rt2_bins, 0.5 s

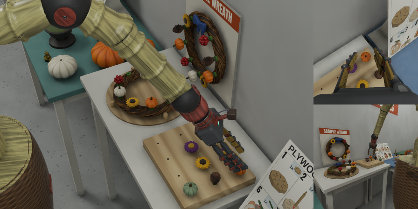R 774 -96 78, 55 -19 -81, -33 -95 0, 59. Base. Camera 399 -929 1151, 12 71 -69, 98 -19 -3

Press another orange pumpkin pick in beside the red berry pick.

0 128 128 95 128 128 130 142 128 128 128
